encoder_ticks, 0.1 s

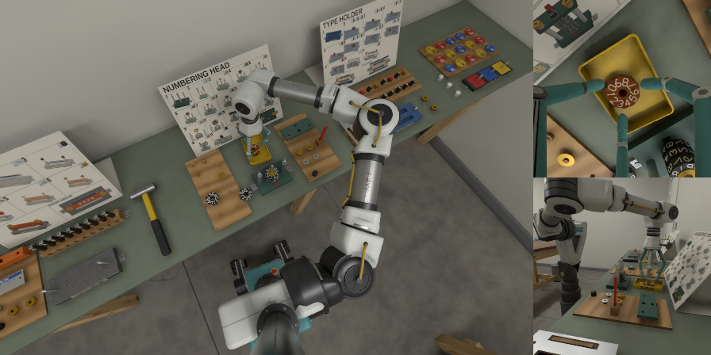R joints 118 37 -111 88 -74 83 17, 587 -134 37, 0 0 -100, -86 -50 0, 56, tips 0 -34 199, 30 18 200, -30 18 199. Torso joints 252. Camera 143 -27 869, 34 -12 -93, -35 -94 0
3395,2473,787,3052,1211,2993,2238,56,0,-34,199,30,18,200,-30,18,199,252

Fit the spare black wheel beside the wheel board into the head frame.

3437,2470,812,3038,1242,3049,2235,56,0,-34,199,30,17,200,-30,17,199,252
